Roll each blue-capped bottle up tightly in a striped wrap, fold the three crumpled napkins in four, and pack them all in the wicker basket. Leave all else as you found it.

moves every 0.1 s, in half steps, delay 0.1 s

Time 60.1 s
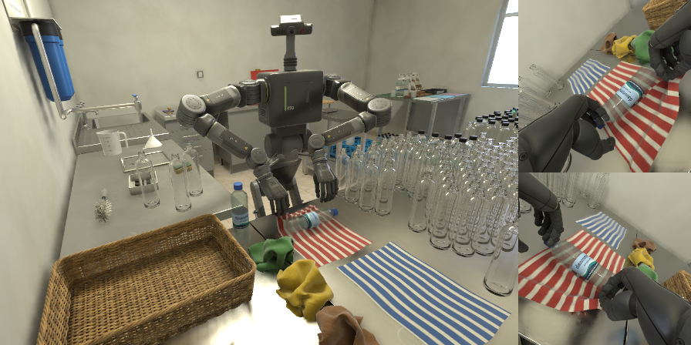C522 R516634480512599506552499415000t517551619i521557625m504556624r487553621l472555610e434541510 L557630496496600494478505597034t515477624i521428625m504429625r488428621l472426609e625556543

L502496502498500500500
hold
hold
B499499501
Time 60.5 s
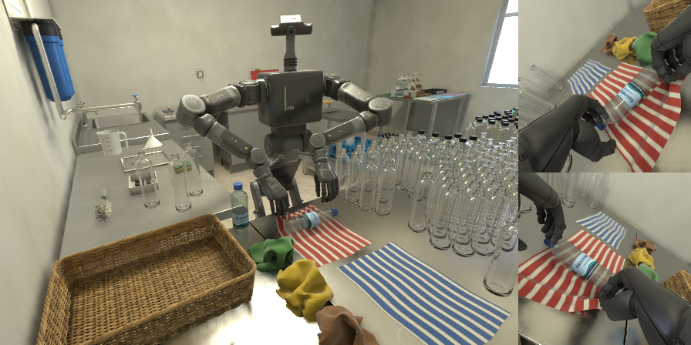C522 R516634480512599506552499415000t517551619i521557625m504556624r487553621l472555610e434541510 L557629496496600494478505597039t515480624i521426625m504426625r488426621l472423609e626556543

B495493511
B489481528
B482468546
B477460556
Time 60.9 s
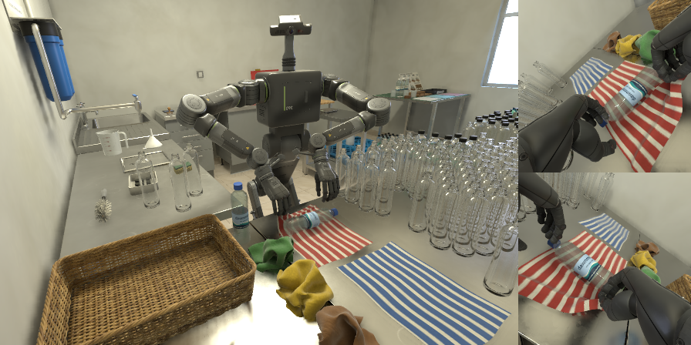C522 R518634480511599507557499418000t517551619i521557625m504556624r487553621l472555610e433541507 L558630498496600493473505596039t515480624i521426625m504426625r488426621l472423609e624556547

B476459557
B479463551
B485474537
B493488518
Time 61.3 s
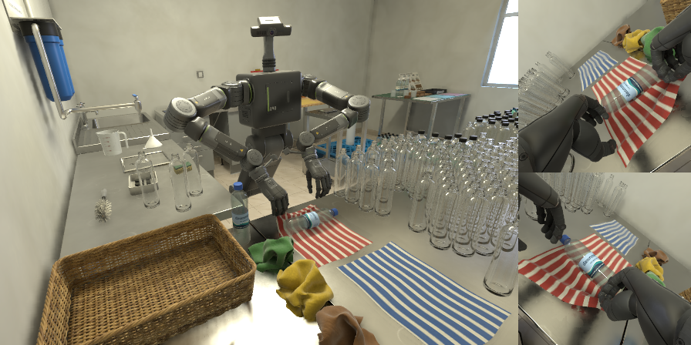C522 R514634481511599509569498427000t517551619i521557625m504556624r487553621l472555610e430541493 L551629505498600493458506591039t515480624i521426625m504426625r488426621l472423609e612556563

hold
hold
hold
hold
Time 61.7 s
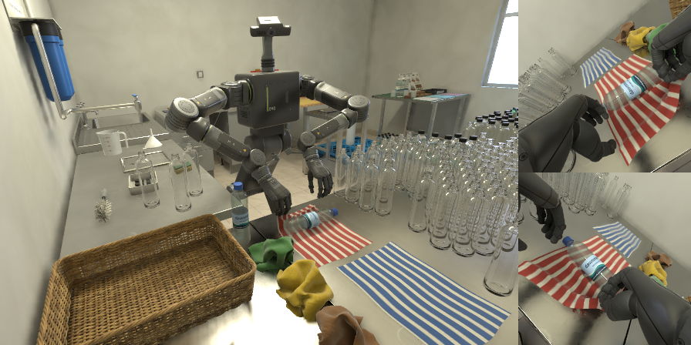C522 R518634481510599509570499429000t517551619i521557625m504556624r487553621l472555610e430541490 L554630505497600493456505590039t515480624i521426625m504426625r488426621l472423609e610556567

hold
hold
hold
hold
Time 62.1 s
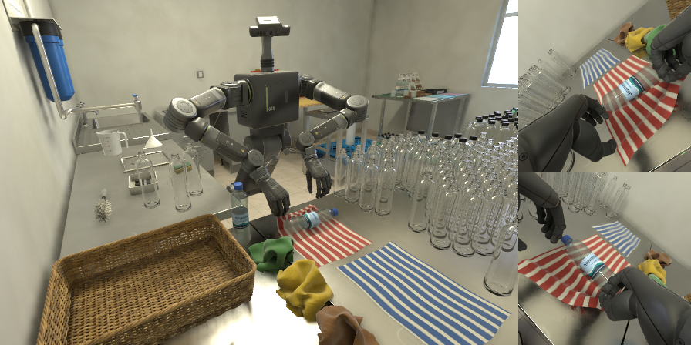C522 R516634480511599509570499429000t517551619i521557625m504556624r487553621l472555610e430541491 L552629505498600493457505590039t515480624i521426625m504426625r488426621l472423609e609556566

hold
hold
hold
L495510505500498498500
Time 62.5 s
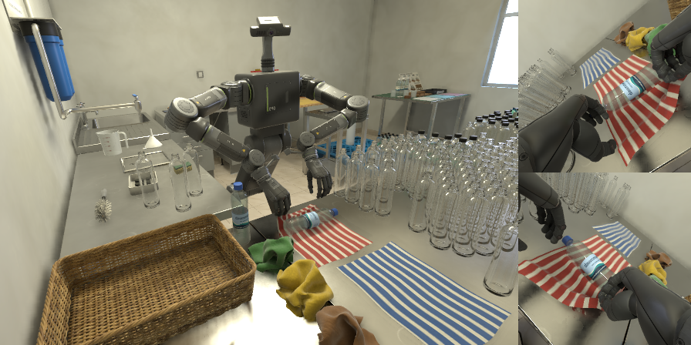C522 R516634480511599509570499429000t517551619i521557625m504556624r487553621l472555610e430541490 L553630505498600493457505590039t515480624i521426625m504426625r488426621l472423609e609556566

L493524507
L491540508498496498500
L493546507498496498500
L495548505e479530498
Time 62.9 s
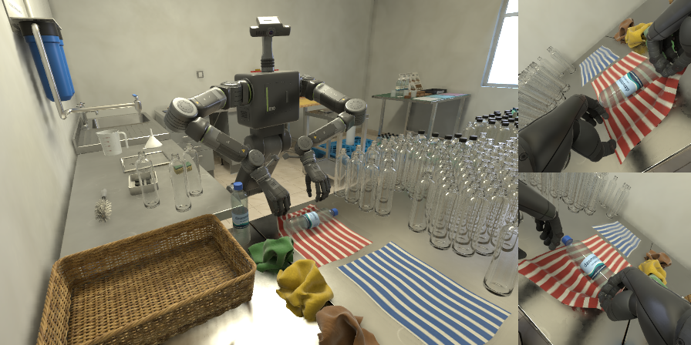C522 R516634480511599509570499429000t517551619i521557625m504556624r487553621l472555610e430541491 L551635506499600492455506589039t515480624i521426625m504426625r488426621l472423609e607559566

L499548504500500498500e481524498
L500544502
L500534502
L500520502
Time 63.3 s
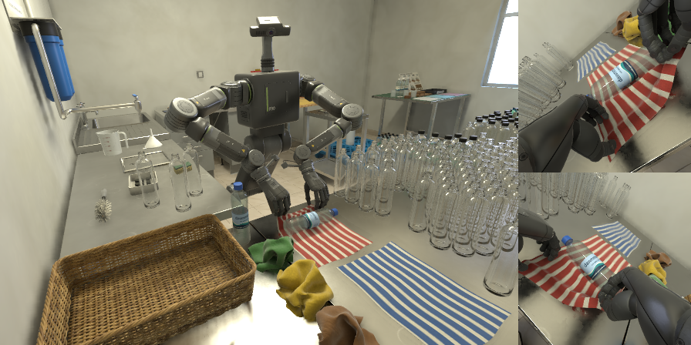C522 R516634480511599509570499429000t517551619i521557625m504556624r487553621l472555610e430541490 L551645506500600492455507589039t515480624i521426625m504426625r488426621l472423609e604565566

hold
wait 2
L502504502t501498501i500503500m500502500r500502500l501502500
L504504499498500498500t501496500i499502500m500501500r500506500l501506500
L505504497495498497500t502487498i499506499m500503499l500506500
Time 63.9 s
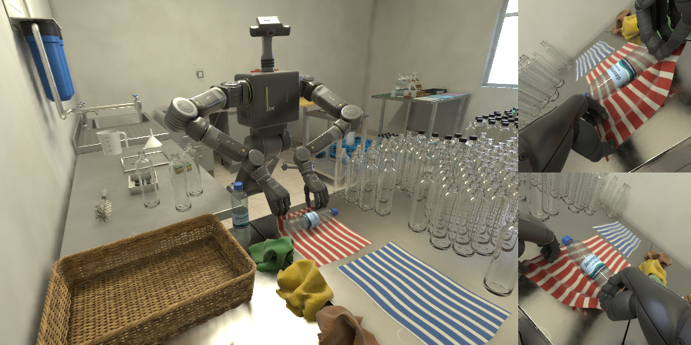C522 R516634481511599509570499429000t517551619i521557625m504556624r487553621l472555610e430541490 L551646506500600492455507589038t514480624i521426625m504427625r488426621l472424609e603566566

L505504497t500497500i500504500m500504500r500503500l500503500
L504502497496500499500t500499501i500504500m500504500r500502500l500502500
L504502499496500499500t499501502i500503501m500504501r500504500l500504500
L506502499t500499501i500504500m500505500
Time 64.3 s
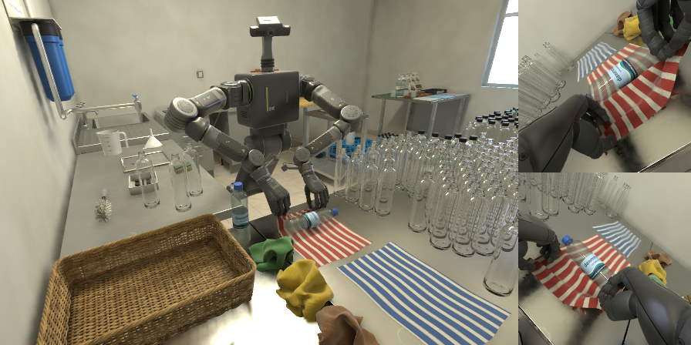C522 R516634480511599509570499429000t517551619i521557625m504556624r487553621l472555610e430541491 L551646505501600490454509589026t515472624i521432625m504431625r488431621l473429609e603567566

L506504499497500496500t500498500i500502500m500501500r500505500l500505500
L505504497t501489497i500507498m500504499r500505500l500505500
L504504497496500499500t501484495i500509497m500504498l500504500e497512505
L505504497496500499500t500499501i500503500m500505500r500503500l500503500e499514506
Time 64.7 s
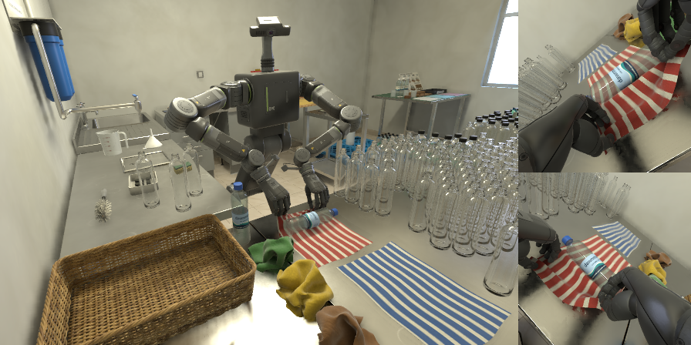C522 R516634481511599509570499429000t517551619i521557625m504556624r487553621l472555610e430541491 L552646504502599489455511588018t515468623i521436625m504435625r488437621l472435609e603567566

Lt499504503m500503501r500504500l500504500
L504498497498500498500t499505503i500499502m500503501
L504500499498498498500t499502502i500502501m500504500r500505500l500505500
L504502499495498497500t499500501i500504500m500505500r500505500l500506500
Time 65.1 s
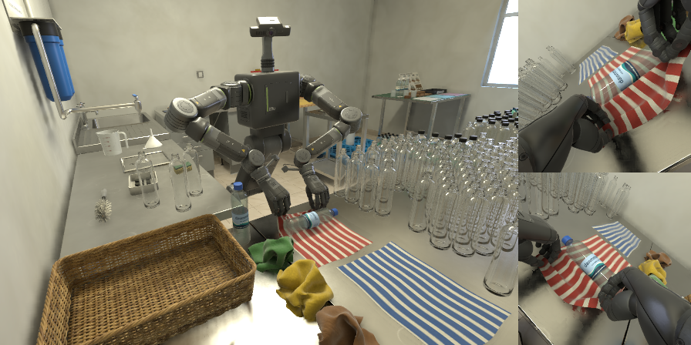C522 R516634480511599509570499429000t517551619i521557625m504556624r487553621l472555610e430541490 L552646503503599486455513588007t516462623i521439625m504440625r488442621l472440609e603568567

Lt500498501i500505500m500505500r500505500l500506500
Lt500497500i500505500m500505500r500505500l501506500
Lt500497501i500505500m500505500r500505500l501506500
Lt500497501i500506500m500505500r500505500
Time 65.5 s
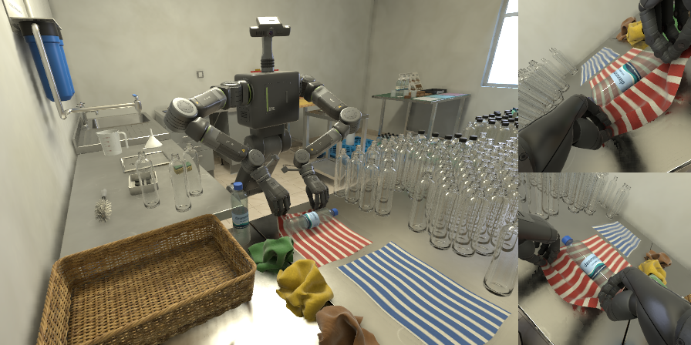C522 R516634480511599509570499429000t517551619i521557625m504556624r487553621l472555610e430541491 L553646502504599484454516588000t515459624i521444626m504446625r488448622l472447610e602569567

Lt500495500i500507499m500506500
Lt500498499m500506499
Lt501487495i499511496m501505497
Lt502475490i498516494m501507496
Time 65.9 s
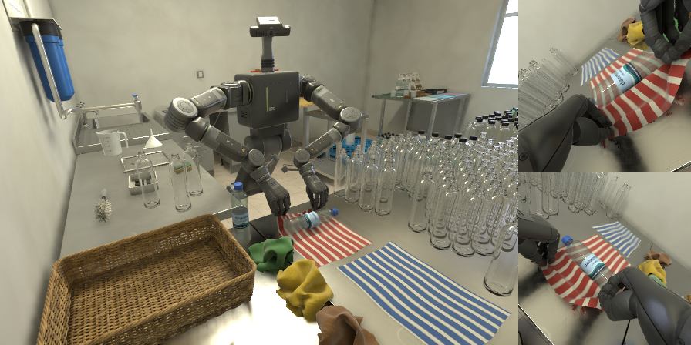C522 R516634481511599509570499429000t517551619i521557625m504556624r487553621l472555610e430541491 L553646502504599484454516588000t515459626i521446627m503450627r488453622l473451610e602569567

Lt503467486i498520492m501509495
Lm501509495
hold
hold
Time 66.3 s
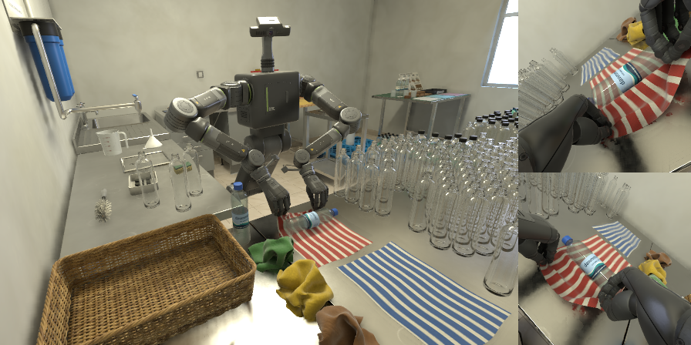C522 R516634480511599509570499429000t517551619i521557625m504556624r487553621l472555610e430541491 L553646502504599484454516588000t515457625i520445627m503450626r488453622l473452610e602569567

Li499521491
hold
hold
hold
